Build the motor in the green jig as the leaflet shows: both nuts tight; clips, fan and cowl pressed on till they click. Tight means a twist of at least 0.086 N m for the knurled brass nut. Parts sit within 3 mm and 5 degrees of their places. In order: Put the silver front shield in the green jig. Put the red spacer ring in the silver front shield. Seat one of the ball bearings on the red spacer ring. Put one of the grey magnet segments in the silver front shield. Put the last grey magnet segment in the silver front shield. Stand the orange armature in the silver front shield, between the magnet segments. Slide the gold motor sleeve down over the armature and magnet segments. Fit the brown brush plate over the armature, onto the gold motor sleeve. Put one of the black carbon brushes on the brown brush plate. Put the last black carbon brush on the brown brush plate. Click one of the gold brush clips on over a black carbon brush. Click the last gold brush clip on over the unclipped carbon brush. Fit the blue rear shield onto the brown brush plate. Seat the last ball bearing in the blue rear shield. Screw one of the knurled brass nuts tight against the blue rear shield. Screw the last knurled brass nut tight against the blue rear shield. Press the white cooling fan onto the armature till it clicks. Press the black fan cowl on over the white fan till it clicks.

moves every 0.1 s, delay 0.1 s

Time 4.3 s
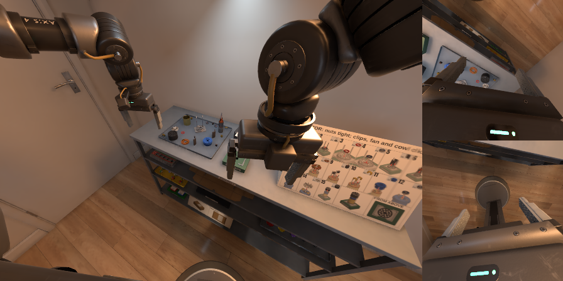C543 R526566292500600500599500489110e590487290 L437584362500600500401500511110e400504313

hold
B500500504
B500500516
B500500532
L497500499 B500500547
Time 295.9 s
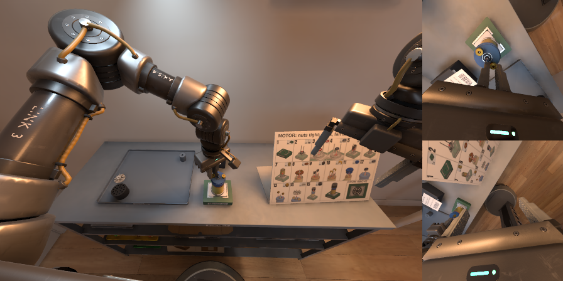C543 R576565299500600500570500428110e627491262 L502614326500600500423500436019e447515327

L498500497500441500500
L499500497500441500500e499505502
L500500497500442500500
L501500497500441500500
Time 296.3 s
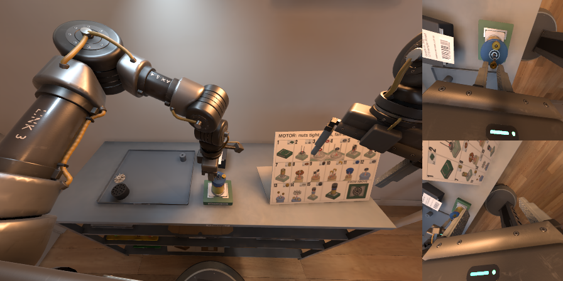C543 R576565299500600500570500428110e627491262 L502614325500600500497500400020e446518329

L501500497500441500500
L501500498500441501500
L501500498500449501480
L501500499500489500500
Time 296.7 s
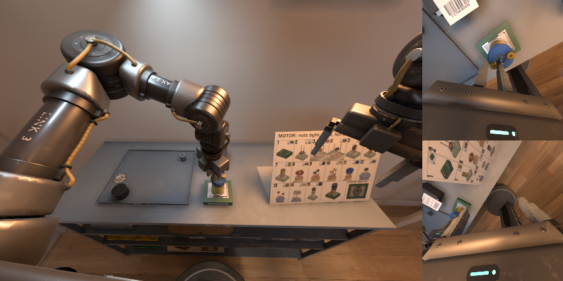C543 R576565299500600500570500428110e627491262 L502614324500600500573500431020e446522330

L500500501500531500500e499493498
L498500502500554500500
L498499503500559500500
L499499503500558500500
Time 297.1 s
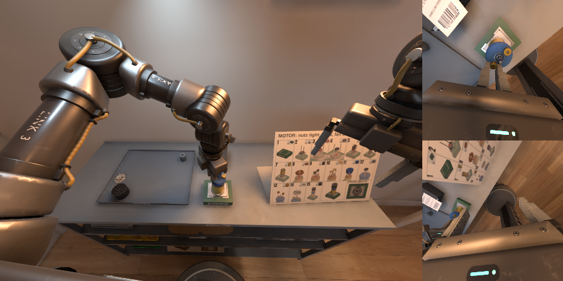C543 R576565299500600500570500428110e627491262 L502614324500600500538500407013e446521330

L500499503500559500500e502490496
L500499503500559500500
L501499503500559500500
L502499502500559500500
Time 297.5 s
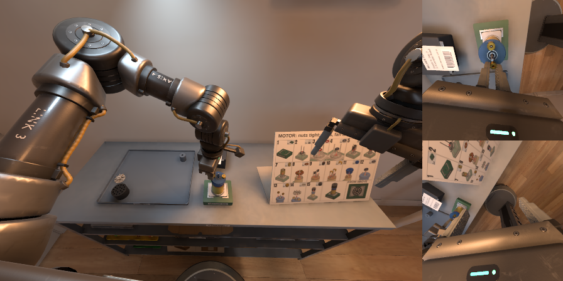C543 R576566299500600500570500428110e627491262 L502614325500600500465500406013e447518329

L502499502500552500510
L500499500500512500507e501496498
L498499499500469500500
L498499498500446500500
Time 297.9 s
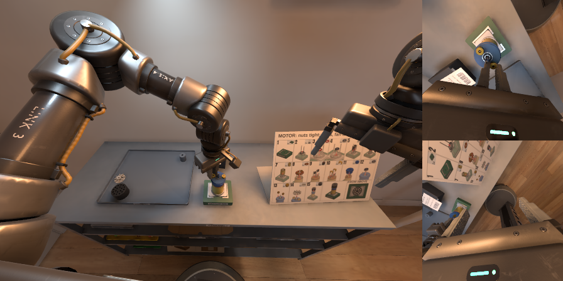C543 R576566299500600500570500428110e627491262 L502614326500600500423500436020e448516327

L499500497500441500500
L499501497500442500500e497506503
L499500497500441500500
L500500497500441500500
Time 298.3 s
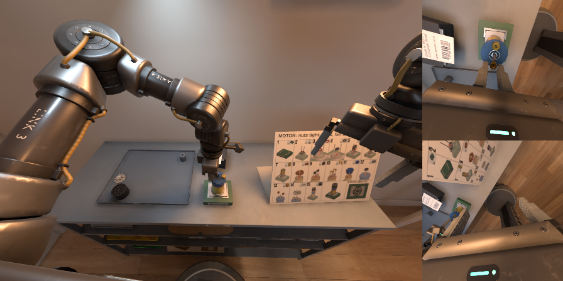C543 R576565299500600500570500428110e627491262 L502614325500600500497500400020e446518329

L501500497500441500500
L501500498500440500500
L501500498500449500480
L500500499500488500500e502499499
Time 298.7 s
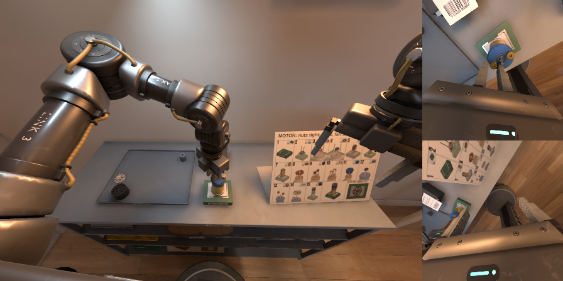C543 R576565299500600500570500428110e627491262 L502614324500600500566500425020e445522330

L499500501500532500500
L498500502500554500500
L498500503500559500500
L499500503500559500500
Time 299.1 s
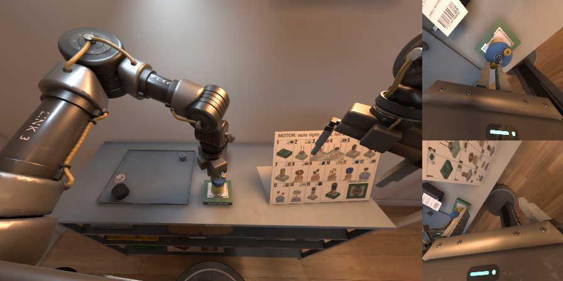C543 R576565299500600500570500428110e627491262 L502614324500600500538500408013e445521330

L500500503500559500500e503490496
L500500503501560500500
L501500503500559500500
L501500502500559500500
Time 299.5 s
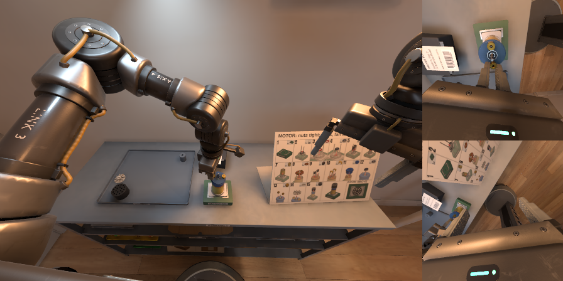C543 R576566299500600500570500428110e627491262 L502614325500600500465500406013e446518329

L501500502500555500500
L501500501500535500500
L500500500500514500500
hold
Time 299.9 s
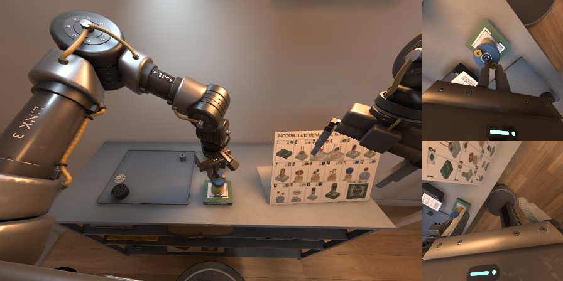C543 R576566299500600500570500428110e627491262 L502614326500600500411500454013e448516328

hold
L499500499500476500510e499500500
L498500498500452500507
L498500498500442500500
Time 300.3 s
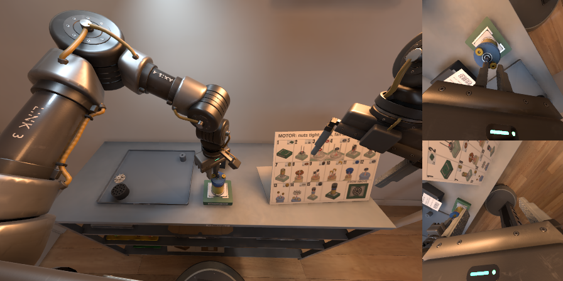C543 R576566299500600500570500428110e627491262 L502614326500600500423500436023e448515327

L498500498500442500500
L499500498500441500500
L500499497500441500500e499505502
L501500497500441500500
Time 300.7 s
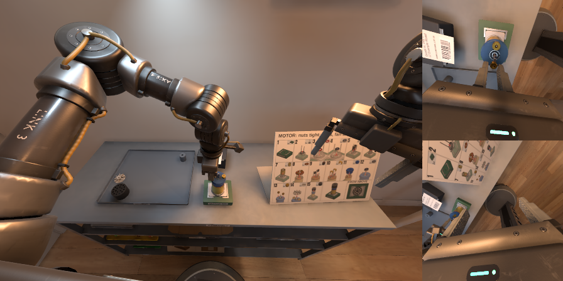C543 R576565299500600500570500428110e627491262 L502614325500600500497500400020e446519329

L501500497501441500500
L501500497500442500500
L501500498500448500480
L500500500500488500500
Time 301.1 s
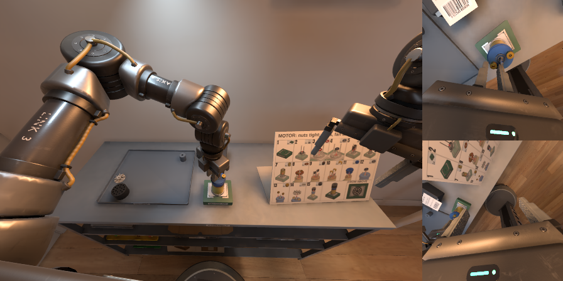C543 R576565299500600500570500428110e627491262 L502614324500600500572500431020e445522330

L499500501500531500500e502493497
L498500502500554500500
L498500503500559500500
L499500503500560500500
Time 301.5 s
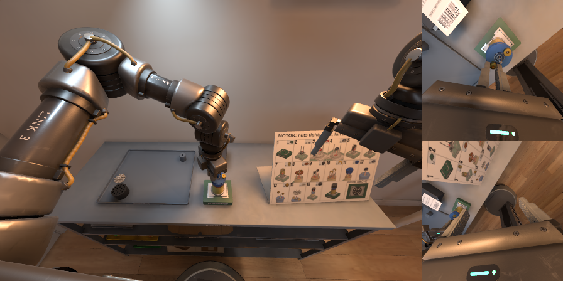C543 R576566299500600500570500428110e627491262 L502614324500600500538500408013e445521330

L499500503500559500500
L500500503500558500500e503491496
L501500503500558500500
L501500503501559500500
